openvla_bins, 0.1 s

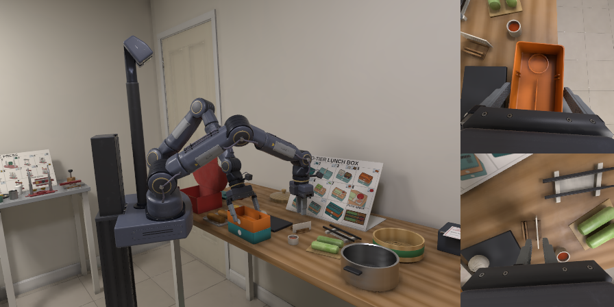R 297 239 1338, 5 99 16, 36 13 -92, 22. L 70 260 1345, 30 93 -22, -82 13 -55, 110. Base. Camera 559, -5 -99 -16

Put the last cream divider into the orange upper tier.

129 131 128 128 128 128 50 127 125 128 128 128 128 255 128 128 128
